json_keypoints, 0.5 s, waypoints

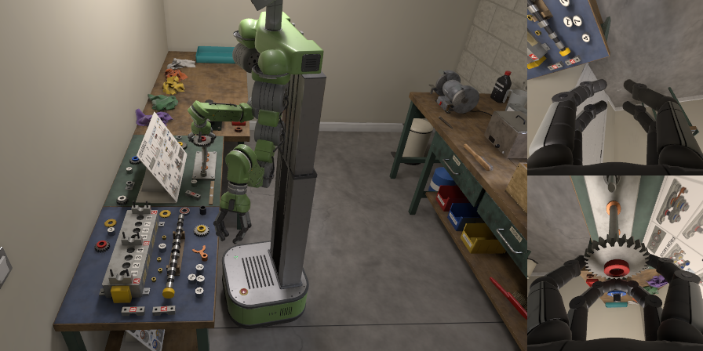R 293 -263 1003, -9 -52 -85, 98 -18 0, 81, tips 20 -47 146, 18 50 146, -18 5 140, -18 -5 140. L 283 569 1122, 18 33 -93, -88 47 0, 23, tips 19 19 147, 18 -20 146, -18 -20 147, -18 20 147. Base. Camera 425 1476 2023, -21 -79 -58, -97 22 5
{"right": {"points": [304.1, -199.9, 1104.3, 243.4, -253.8, 1002.6, 342.6, -271.6, 1002.7], "thumb": [19.5, -46.5, 145.9], "index": [18.4, 50.3, 146.2], "middle": [-18.4, 4.7, 139.7], "ring": [-18.4, -4.5, 139.6]}, "left": {"points": [261.5, 529.9, 1233.3, 264.0, 579.5, 1122.0, 301.7, 559.1, 1122.0], "thumb": [18.9, 19.2, 146.7], "index": [18.4, -19.7, 146.4], "middle": [-18.4, -19.9, 146.8], "ring": [-18.4, 20.2, 146.7]}, "base": [0.0, 0.0, 0.000]}

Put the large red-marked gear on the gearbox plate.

{"right": {"points": [298.5, -203.4, 1008.5, 246.1, -257.6, 905.6, 331.0, -272.1, 906.1], "thumb": [18.8, 1.2, 131.3], "index": [21.4, -16.8, 118.2], "middle": [-18.4, -27.3, 115.5], "ring": [-18.4, 27.5, 115.5]}, "left": {"points": [260.0, 530.2, 1233.5, 262.7, 579.8, 1122.2, 300.4, 559.5, 1122.3], "thumb": [18.9, 19.0, 146.3], "index": [18.4, -19.1, 146.4], "middle": [-18.4, -19.8, 146.9], "ring": [-18.4, 20.5, 146.7]}, "base": [0.0, -0.1, 0.000]}
